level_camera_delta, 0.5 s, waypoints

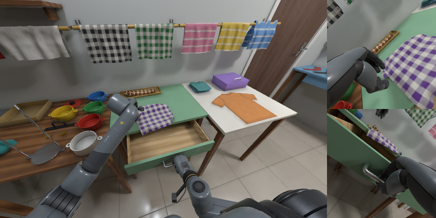R 65 618 268, -12 92 38, -24 -40 88, 0, tips 17 40 122, 24 50 124, 6 47 122, -14 43 57. L -174 440 496, -1 98 21, 7 21 -97, 31, tips 17 -23 123, 26 -71 124, 6 -71 124, -13 -40 66. Base. Head -17 40. Camera 1319, 0 64 76, 100 0 0

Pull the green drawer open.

R504497486498500499500t504524489i499486493m500492495r500500500 L500499499500500500501t500500500i500500500m500500500r500500500 B500500500
